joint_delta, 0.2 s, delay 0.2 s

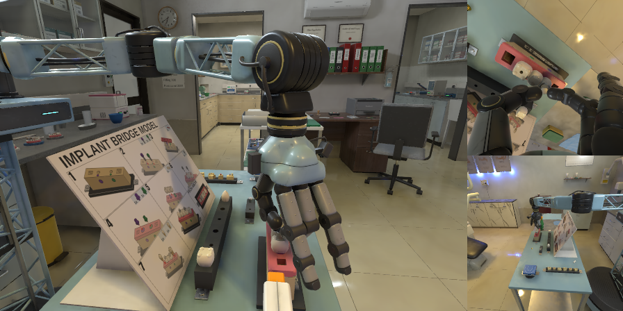R joints -25 87 -82 66 84 84 9, 906 -94 968, 0 0 -100, 64 -77 0, 7, tips 0 -17 157, 30 104 172, 0 13 160, -30 105 172. Torso joints 635. Camera 916 -481 1224, -23 93 -29, 97 23 -1

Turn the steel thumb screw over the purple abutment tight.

R498511490503514505830493t500502499i500499500m500497498r500507495 T505
